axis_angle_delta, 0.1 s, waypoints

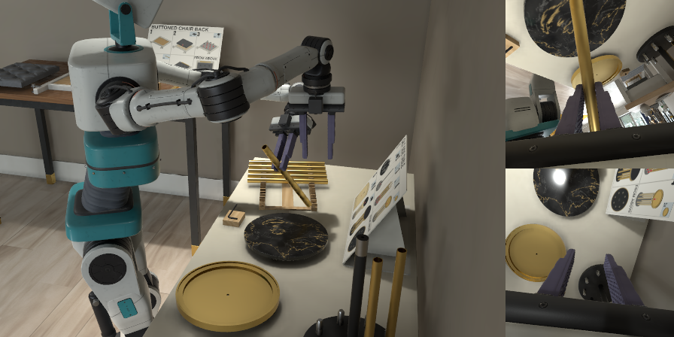R 512 -286 393, 8 4 -100, 91 -41 6, 50. L 497 -9 234, -43 -62 -66, 63 -73 28, 19. Base. Camera 62 -1467 930, 21 88 -42, 97 -23 0

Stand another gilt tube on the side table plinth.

right position: -2.7 15.8 1.7; rotation: -0.13 0.17 0.98 21.7
left position: -1.4 -9.6 5.4; rotation: -0.43 0.76 0.49 34.2; gripper: 0.0
base: 0.0 0.0 0.0
